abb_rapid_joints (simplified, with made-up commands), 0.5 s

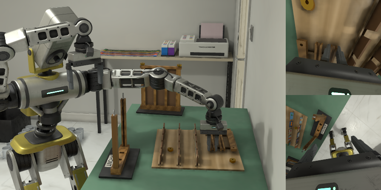R joints 143 6 -100 77 -38 98 -109, 340 31 371, 0 0 -100, 0 -100 0, 110. L joints 96 53 -119 43 -69 76 -55, 513 533 28, 0 0 -100, -66 -75 0, 19. Torso joints 354. Base. Camera 1604 -609 762, -78 55 -30, 58 81 -1
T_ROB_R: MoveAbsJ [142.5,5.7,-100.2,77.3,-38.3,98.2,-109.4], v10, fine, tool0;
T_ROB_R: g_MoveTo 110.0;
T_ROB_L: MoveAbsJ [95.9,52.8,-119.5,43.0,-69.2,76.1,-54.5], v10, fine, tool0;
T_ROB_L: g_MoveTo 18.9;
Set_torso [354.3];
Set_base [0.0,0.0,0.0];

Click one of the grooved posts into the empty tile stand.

T_ROB_R: MoveAbsJ [142.5,5.7,-100.2,77.4,-38.3,98.2,-109.3], v10, fine, tool0;
T_ROB_L: MoveAbsJ [99.1,53.8,-119.3,44.4,-70.2,78.6,-53.9], v30, fine, tool0;
T_ROB_L: g_MoveTo 0.0;
